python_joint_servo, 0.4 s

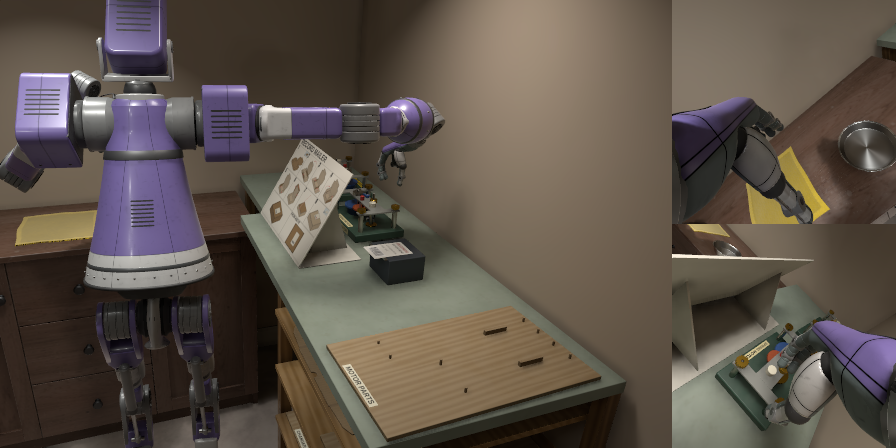R joints 91 113 -89 63 136 -77 -84, 181 -669 213, 0 0 -100, 89 46 0, 50, tips 15 14 125, 24 79 126, 6 79 126, -10 40 66. L joints 59 31 -26 116 34 -108 36, 495 175 247, 0 0 -100, -100 0 0, 96, tips 15 12 123, 21 -106 124, 4 -106 125, -13 -107 122. Torso joints 515. Base. Camera -1296 -151 725, 89 -21 -39, -22 -98 4
right.servo_j([1.596, 1.968, -1.556, 1.104, 2.369, -1.340, -1.467])
right.gripper.move(0.050)
right.move_thumb(0.015, 0.014, 0.125)
right.move_index(0.024, 0.079, 0.126)
right.move_middle(0.006, 0.079, 0.126)
right.move_ring(-0.010, 0.040, 0.066)
left.servo_j([1.037, 0.542, -0.448, 2.030, 0.589, -1.885, 0.631])
left.gripper.move(0.096)
left.move_thumb(0.015, 0.012, 0.123)
left.move_index(0.021, -0.106, 0.124)
left.move_middle(0.004, -0.106, 0.125)
left.move_ring(-0.013, -0.107, 0.122)
torso.move(0.515)
base.move(0.000, 0.000, 0.000)

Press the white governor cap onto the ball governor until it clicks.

right.servo_j([1.575, 2.047, -1.503, 1.140, 2.354, -1.322, -1.372])
right.move_thumb(0.015, 0.014, 0.124)
right.move_index(0.024, 0.079, 0.125)
right.move_middle(0.006, 0.080, 0.125)
